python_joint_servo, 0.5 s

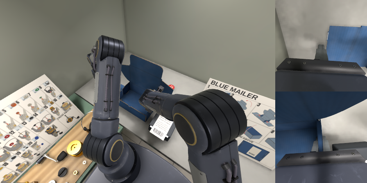R joints -66 60 -15 95 -35 34 85, 403 161 31, 42 -1 -91, -3 -100 0, 9. L joints 12 45 -57 82 -149 -54 109, 389 569 12, 0 0 -100, -4 -100 0, 0. Torso joints 439. Base. Head 33 52. Camera 36 43 666, 52 33 -79, 54 -84 0
right.servo_j([-1.147, 1.040, -0.265, 1.657, -0.610, 0.598, 1.490])
right.gripper.move(0.009)
left.servo_j([0.205, 0.789, -1.002, 1.432, -2.597, -0.948, 1.902])
left.gripper.move(0.000)
torso.move(0.439)
base.move(0.000, 0.000, 0.000)
head.move(0.574, 0.907)

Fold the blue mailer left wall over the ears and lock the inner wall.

right.servo_j([-1.145, 1.042, -0.265, 1.656, -0.610, 0.598, 1.489])
right.gripper.move(0.000)
left.servo_j([0.140, 0.817, -1.085, 1.467, -2.520, -0.962, 1.862])
